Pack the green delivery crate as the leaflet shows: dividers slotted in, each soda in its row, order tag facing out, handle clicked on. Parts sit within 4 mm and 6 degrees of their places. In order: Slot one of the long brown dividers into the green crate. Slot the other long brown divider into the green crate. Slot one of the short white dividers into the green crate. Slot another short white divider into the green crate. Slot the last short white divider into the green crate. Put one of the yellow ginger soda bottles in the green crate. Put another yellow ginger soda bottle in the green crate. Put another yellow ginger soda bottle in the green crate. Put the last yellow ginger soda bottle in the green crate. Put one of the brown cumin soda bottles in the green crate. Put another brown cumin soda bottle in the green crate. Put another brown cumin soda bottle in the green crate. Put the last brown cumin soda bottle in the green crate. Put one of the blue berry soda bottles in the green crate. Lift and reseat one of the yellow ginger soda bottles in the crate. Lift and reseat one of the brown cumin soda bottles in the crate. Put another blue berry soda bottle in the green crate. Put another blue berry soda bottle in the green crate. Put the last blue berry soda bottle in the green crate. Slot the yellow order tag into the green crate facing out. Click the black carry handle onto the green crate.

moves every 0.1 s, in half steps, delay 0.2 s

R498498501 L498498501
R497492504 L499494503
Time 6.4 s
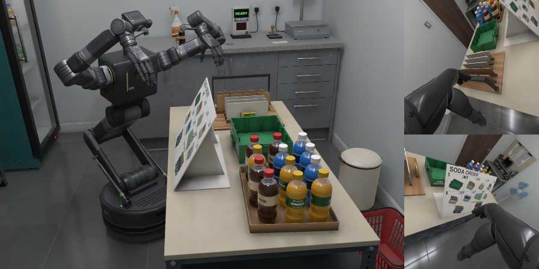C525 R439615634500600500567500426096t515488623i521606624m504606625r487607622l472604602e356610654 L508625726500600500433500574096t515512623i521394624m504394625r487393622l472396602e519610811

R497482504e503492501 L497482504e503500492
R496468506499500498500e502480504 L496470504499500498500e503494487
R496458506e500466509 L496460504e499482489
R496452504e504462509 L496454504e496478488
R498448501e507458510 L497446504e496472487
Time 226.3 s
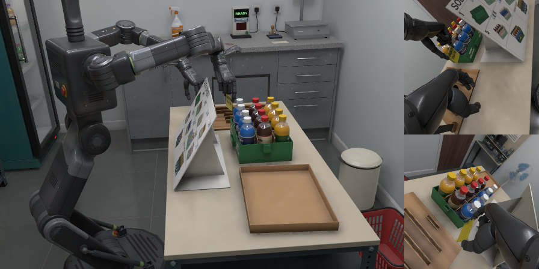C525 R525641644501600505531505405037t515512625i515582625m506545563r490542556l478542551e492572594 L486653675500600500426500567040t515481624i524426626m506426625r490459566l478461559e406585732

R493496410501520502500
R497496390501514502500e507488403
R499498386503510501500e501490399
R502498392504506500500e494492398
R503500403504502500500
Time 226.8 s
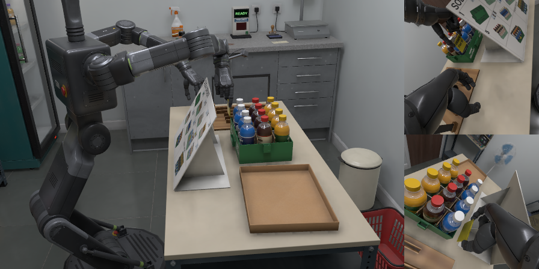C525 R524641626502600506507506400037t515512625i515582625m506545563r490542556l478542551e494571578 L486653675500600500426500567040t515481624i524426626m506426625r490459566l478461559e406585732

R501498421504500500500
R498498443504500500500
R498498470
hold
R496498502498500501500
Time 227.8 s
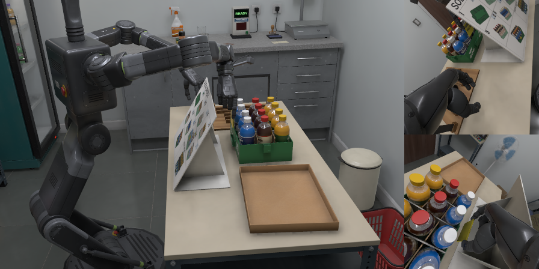C525 R525641601502599510504510401037t515512625i515582625m506545563r490542556l478542551e492571553 L486653675500600500426500567040t515481624i524426626m506426625r490459566l478461559e406585732

R500542500504500498500
R498532501504500498500
R496518500
R496506500
hold
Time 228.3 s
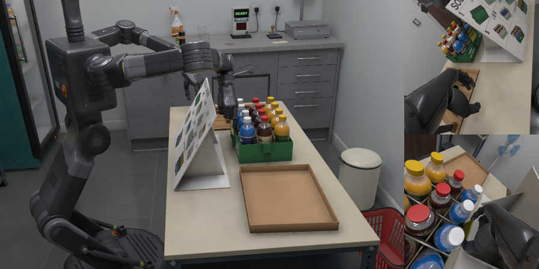C525 R525652601503599513504513401037t515512625i515582625m506545563r490542556l478542551e493575553 L487653675500600500426500567040t515481624i524426626m506426625r490459566l478461559e406585732

hold
hold
R498500501
R498504501
R497508499502500499500
R497508499
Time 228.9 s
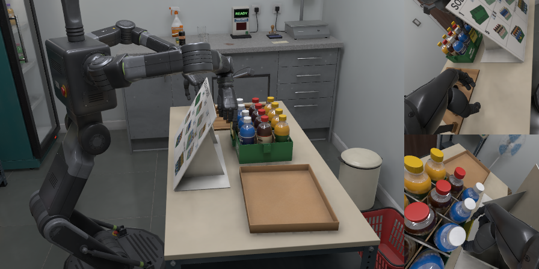C525 R525653601503599514504514401037t515512625i515582625m506545563r490542556l478542551e493576553 L486653675500600500426500567040t515481624i524426626m506426625r490459566l478461559e406585732

R497508499
R498508501497500499500
R498506501
R496504502496500500500
R496506502496502500500
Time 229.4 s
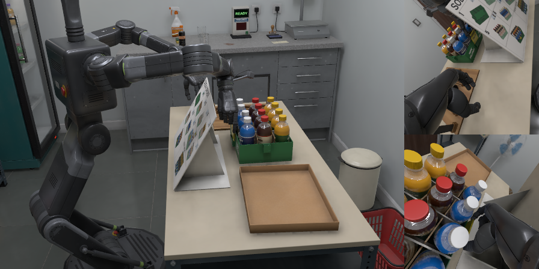C525 R526656600504599513505513401037t515512625i515582625m506545563r490542556l478542551e493577553 L486653675500600500426500567040t515481624i524426626m506426625r490459566l478461559e406585732

R497508504496500500500
R497508504496500500500
R496506502
hold
hold
